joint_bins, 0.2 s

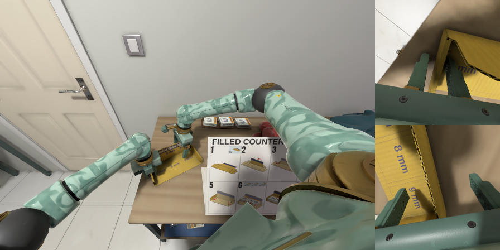R joints 91 47 -107 94 108 -71 -18, 502 -231 46, 3 17 -99, 100 -9 1, 95. L joints 70 -2 -84 69 95 -103 97, 468 -58 14, -1 -1 -100, -8 -100 1, 28. Torso joints 318. Base. Head -33 42. Camera 144 -46 561, 63 -41 -67, -54 -84 0

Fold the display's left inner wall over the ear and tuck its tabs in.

145 132 130 138 145 107 137 221 129 128 128 129 129 127 130 64 128 128 128 128 128 128
